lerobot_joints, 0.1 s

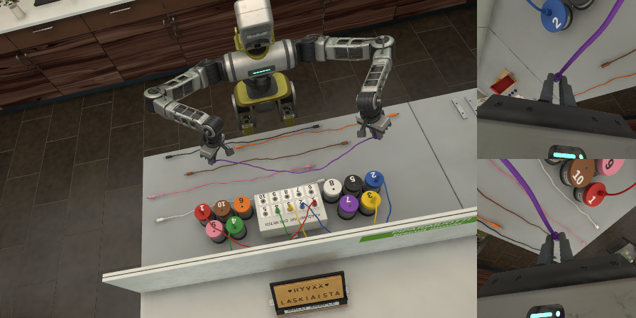R joints 120 48 -108 102 98 -101 -6, 444 -274 247, 7 -26 -96, 82 -54 20, 12. L joints 115 56 -104 92 85 -100 -22, 489 374 246, 13 31 -94, -80 -53 -28, 12. Torso joints 428. Base. Camera 1112 -72 1351, -50 -7 -86, 14 98 -17
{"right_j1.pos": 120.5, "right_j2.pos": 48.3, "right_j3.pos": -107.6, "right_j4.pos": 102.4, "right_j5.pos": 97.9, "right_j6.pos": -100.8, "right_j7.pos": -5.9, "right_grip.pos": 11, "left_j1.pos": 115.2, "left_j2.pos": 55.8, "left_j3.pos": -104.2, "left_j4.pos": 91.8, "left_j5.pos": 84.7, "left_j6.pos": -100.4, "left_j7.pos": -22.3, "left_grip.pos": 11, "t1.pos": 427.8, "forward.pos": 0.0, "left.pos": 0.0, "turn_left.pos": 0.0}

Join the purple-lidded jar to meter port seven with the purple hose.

{"right_j1.pos": 120.7, "right_j2.pos": 46.3, "right_j3.pos": -103.3, "right_j4.pos": 95.0, "right_j5.pos": 100.6, "right_j6.pos": -97.6, "right_j7.pos": -2.1, "right_grip.pos": 0, "left_j1.pos": 115.8, "left_j2.pos": 54.8, "left_j3.pos": -99.7, "left_j4.pos": 83.6, "left_j5.pos": 88.5, "left_j6.pos": -98.3, "left_j7.pos": -18.8, "left_grip.pos": 0, "t1.pos": 427.7, "forward.pos": 0.0, "left.pos": 0.0, "turn_left.pos": 0.0}
